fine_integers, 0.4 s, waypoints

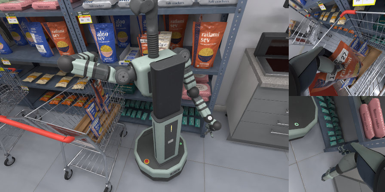R -214 -355 490, -19 -13 -97, 94 -30 -14, 81, tips 13 -10 103, 18 89 104, 3 90 105, -11 90 102. L 367 356 907, -17 -14 -98, -77 -60 22, 5, tips 13 -28 105, 17 -46 106, 3 -46 105, -10 -41 103. Base. Camera -704 392 1631, 69 -28 -67, -44 -90 -8
-21382,-35453,49024,-24982,-18532,3615,8060,1254,-1037,10329,1775,8901,10427,331,8964,10528,-1054,8992,10217,36655,35592,90661,26429,-12894,-1348,465,1327,-2843,10507,1733,-4570,10591,308,-4565,10530,-1034,-4066,10303,0,0,0

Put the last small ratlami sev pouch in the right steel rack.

-21397,-35450,49019,-24969,-18526,3614,8060,1251,-1033,10330,1776,8897,10428,329,8961,10529,-1056,8988,10219,44720,26806,102319,24077,-18531,-1075,0,1286,-3276,10371,1799,-4322,10447,313,-4573,10497,-1088,-4051,10212,-4,-3,1
